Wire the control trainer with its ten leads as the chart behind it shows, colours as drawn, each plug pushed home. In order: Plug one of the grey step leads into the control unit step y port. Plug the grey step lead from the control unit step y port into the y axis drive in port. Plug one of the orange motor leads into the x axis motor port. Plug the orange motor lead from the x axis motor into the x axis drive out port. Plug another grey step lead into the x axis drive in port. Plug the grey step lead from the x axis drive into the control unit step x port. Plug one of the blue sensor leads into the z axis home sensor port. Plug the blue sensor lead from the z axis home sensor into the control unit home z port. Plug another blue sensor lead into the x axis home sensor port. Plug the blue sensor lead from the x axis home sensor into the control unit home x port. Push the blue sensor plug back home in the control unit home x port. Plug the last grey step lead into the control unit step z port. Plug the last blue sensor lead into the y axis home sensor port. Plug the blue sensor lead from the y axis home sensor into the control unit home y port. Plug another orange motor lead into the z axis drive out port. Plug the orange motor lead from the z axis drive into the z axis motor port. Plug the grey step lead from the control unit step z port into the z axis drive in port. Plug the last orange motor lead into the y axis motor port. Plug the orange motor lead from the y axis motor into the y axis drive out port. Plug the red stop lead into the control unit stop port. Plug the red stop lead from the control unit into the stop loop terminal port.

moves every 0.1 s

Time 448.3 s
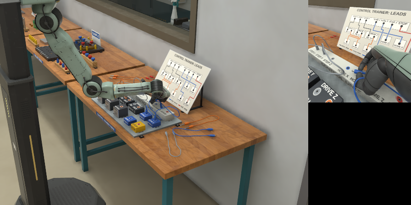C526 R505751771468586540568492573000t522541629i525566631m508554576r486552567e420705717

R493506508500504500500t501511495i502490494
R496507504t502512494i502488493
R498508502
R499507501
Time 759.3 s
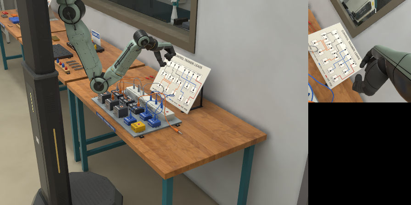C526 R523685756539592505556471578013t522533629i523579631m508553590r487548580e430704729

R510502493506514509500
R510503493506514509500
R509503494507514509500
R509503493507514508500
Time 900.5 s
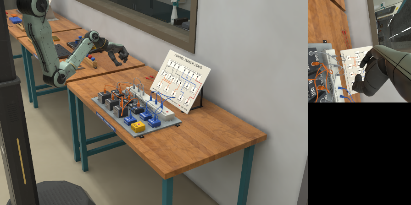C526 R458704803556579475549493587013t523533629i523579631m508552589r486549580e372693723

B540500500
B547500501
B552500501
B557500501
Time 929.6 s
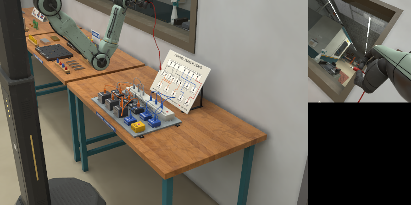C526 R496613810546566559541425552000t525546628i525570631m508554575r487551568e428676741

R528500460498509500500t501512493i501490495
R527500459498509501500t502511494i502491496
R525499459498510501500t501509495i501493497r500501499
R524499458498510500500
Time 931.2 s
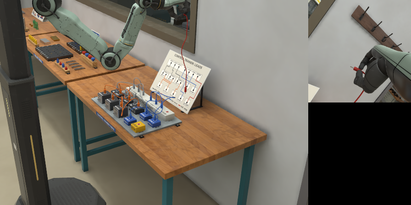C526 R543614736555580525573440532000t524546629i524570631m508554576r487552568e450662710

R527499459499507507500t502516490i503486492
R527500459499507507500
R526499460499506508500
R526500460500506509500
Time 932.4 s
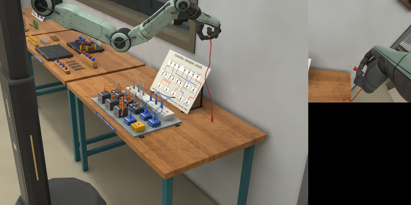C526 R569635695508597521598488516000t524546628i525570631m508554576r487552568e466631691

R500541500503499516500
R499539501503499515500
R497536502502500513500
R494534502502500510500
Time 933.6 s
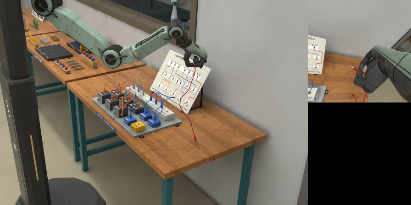C526 R551671700495597522598501518000t524546628i524570631m508554575r487552567e452657695

R465527512499499497500t503516490i503486493r500500501
R465529512
R467528511500497500500
R473524511499495499500t502516490
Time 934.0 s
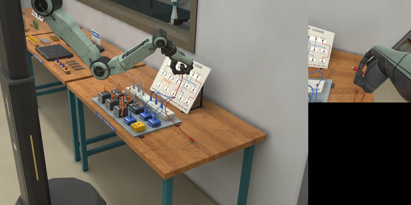C526 R536683705498598520598498520000t525546628i526570631m508554575r487552568e437673699

R480518511498494497500
R486513511497492495500t501515491i501487493
R491508511497489492500t501510494i500491496r500500499
R495504510496488490500t501508495i500494497
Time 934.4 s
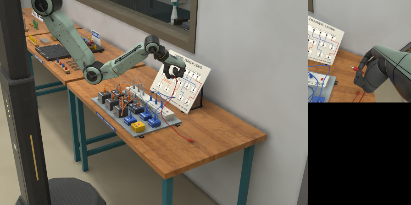C526 R529689709505599516594490532000t525546629i525570631m508554575r487552567e427679702

R497501510496487489500t501509495
R498501510496487489500t501508495i500494497
R498502510496487489500t501509495
R498503511496487489500t501510494i501492496r500500501
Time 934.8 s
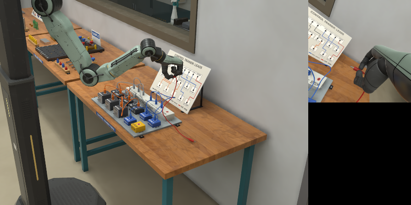C526 R529690714519598512583478551000t525546629i524570631m508554575r487552567e422682703

R498502511496487488500t502512493i502490496
R497503510496487488500t502513492i502489495m500500501
R498502508496490491500t502515491i502487494
Rt502516490i503486493
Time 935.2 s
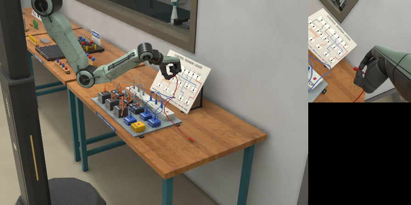C526 R529691718533594510568469567000t525546629i524570631m508554576r487552568e418685704

Rt502513492i502490495m500500499r500500499
R500500500501500500500t501508495i501494497
hold
hold
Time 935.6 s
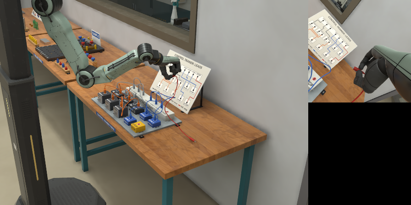C526 R529691718533594511567468567000t525546629i524570631m508554575r487552567e418685704

R499501504498494495500
R498503509496489490500
R497504511495487489500t501509495m500500501r500500501
R497504511496487489500t501511494i501492497
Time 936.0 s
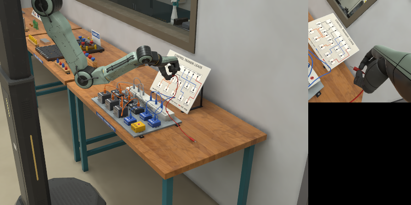C526 R528692721543590511554465577000t525546629i524570631m508554575r487552567e415686705

R497504510496487488500t502512493i502491496
R497505510496487488500t502514492i502489495
R497506510496487489500t502515491i502487494
R498506510496487489500t502516489i502486492
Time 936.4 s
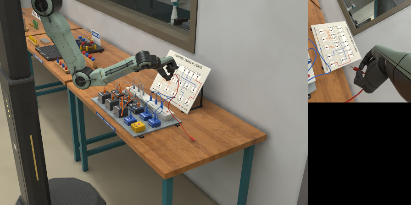C526 R527693726555582516531463588000t525546629i524570631m508554576r487552568e413687705

R498506510495487488500
R497507511495487488500
R497507511496487489500t502516490
R497507510496487489500
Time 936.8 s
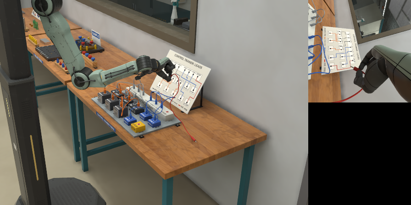C526 R527695730565573521509465593000t525546628i524570631m508554576r487552568e411688706

R498508510496487489500
R498510510496487489500t502515491i502488494
R498510509496487488500t502516490i503486493
R497511509495487488500
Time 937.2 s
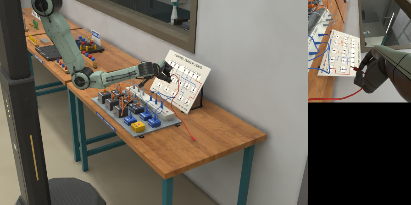C526 R526699736573561532481473594000t525546629i524570631m508554576r487552568e412688706

R497512509495487489500
R498514509496487489500i502486492
R498516509496487489500
R498519508495487489500
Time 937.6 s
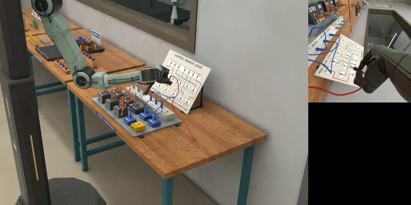C526 R525705740575550543459485590000t525546629i525570631m508554576r487552568e414687706

R498522507495488490500t501513492i501490495r500500499
R498524507496489491500t501511494i501491496m500500499
R498524505497492492500t502512493
R498522503497494495500t502513492i502489495
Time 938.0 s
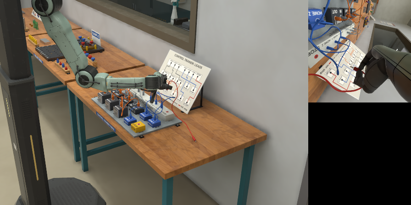C526 R524714743574542552445496583000t524546629i524570631m508554575r487552567e417686706

R499516502498496498500i502490495
R500509501499498499500i502489494m500500501
R500505501t501510494i501493496m500501500
Rt501508495i501495497
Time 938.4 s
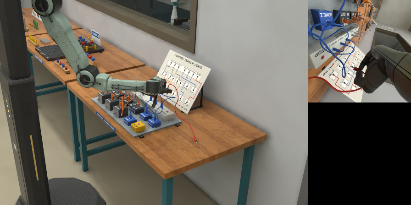C526 R524720744573540555440500580000t524546629i524570631m508554575r487552567e418685706

hold
Ri501494498m500499500
hold
hold
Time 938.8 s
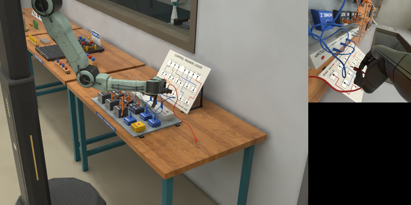C526 R524720744573541554441500580000t524546628i524570631m508554575r487552567e418685706

hold
hold
R500499500e499506500
Re499511500
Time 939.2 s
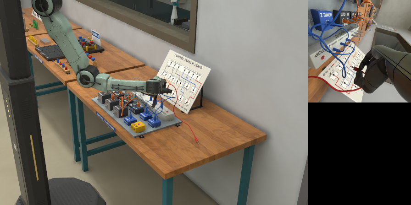C526 R524720744573541554441500580000t524546628i524570631m508554575r487552567e418686706

Re499514500
Re499514500
Re499516500
R500499500e500518500
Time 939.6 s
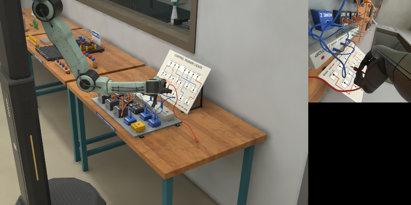C526 R524720744573541554441500580000t524546628i524570631m508554575r487552567e418692706

Re500520500
Re501520500
Re501520500
Re502519500
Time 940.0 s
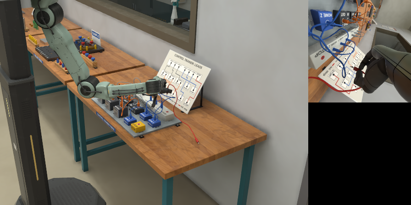C526 R524720744573541554441500581000t524546628i524570631m508554575r487552567e418701706

Re502519499
Re503518499
Re503516499
R500500500e502514499
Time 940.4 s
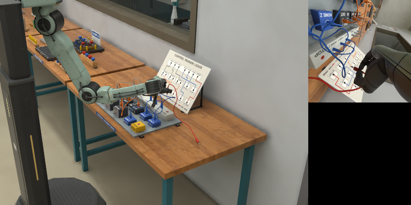C526 R524720744573541554441500581000t524546628i524570631m508554575r487552567e419709705

R500501500e502512500
R500501500e502510500
Re501507500
hold
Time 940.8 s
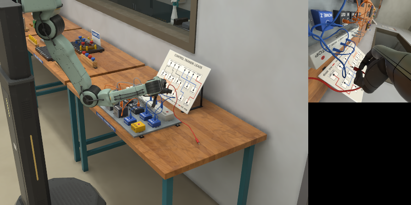C526 R524720744573541554441500580000t524546628i524570631m508554575r487552567e420713705

hold
hold
hold
hold
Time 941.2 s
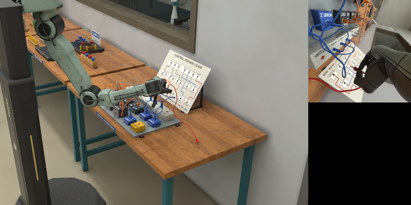C526 R524720744573541554441500580000t524546628i524570631m508554575r487552567e420713705

hold
hold
hold
hold
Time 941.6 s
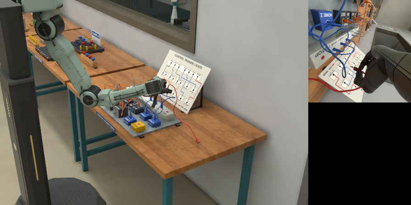C526 R524720744573541554441500580000t524546628i524570631m508554575r487552567e420713705

hold
hold
hold
hold
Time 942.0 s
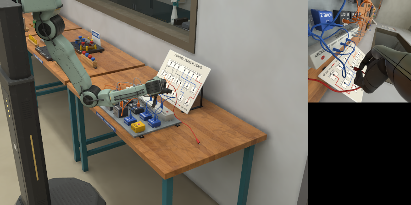C526 R524720744573541554441500580000t524546628i524570631m508554575r487552567e420713705

hold
hold
hold
hold
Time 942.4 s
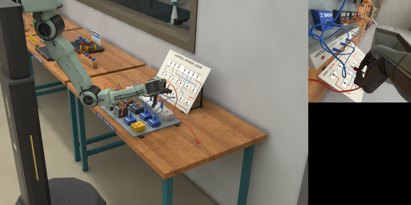C526 R524720744573541554441500580000t524546628i524570631m508554575r487552567e420713705

hold
hold
R500503500
R500507500500500499500
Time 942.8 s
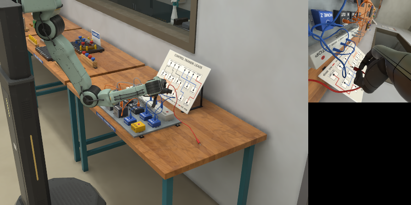C526 R524720744573541554441500580000t524546628i524570631m508554575r487552567e420713705

R500512500500500498500
R499517500500500497500
R499522501500500497500
R499524501500500497500
